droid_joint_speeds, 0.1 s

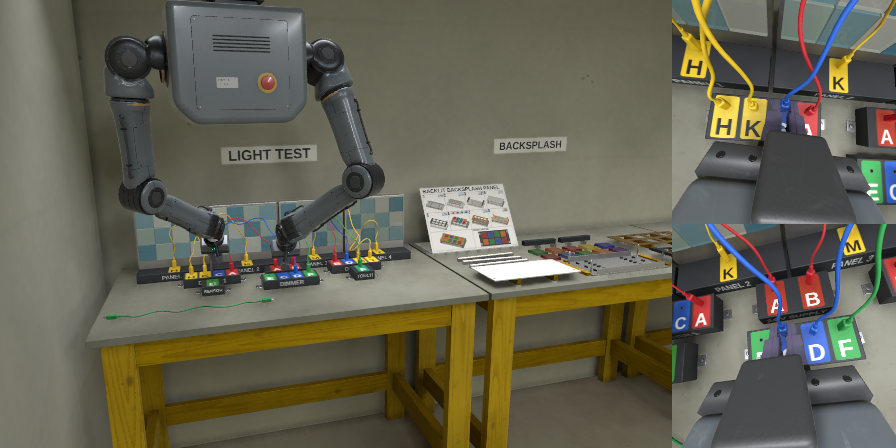R joints -22 16 -33 90 33 -21 20, 354 -202 89, 73 -10 -68, -13 -99 0, 12. L joints 6 4 -49 67 22 -31 21, 483 8 89, 67 -14 -73, -21 -98 0, 12. Torso joints 750. Base. Camera -1308 265 595, 91 -37 -21, -38 -93 -2

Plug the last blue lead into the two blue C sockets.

[0.04, -0.02, 0.00, -0.05, -0.02, 0.01, 0.01, 1.00, 0.03, -0.03, 0.01, -0.09, -0.01, 0.04, 0.02, 1.00, 0.000, 0.000, 0.000, 0.00]
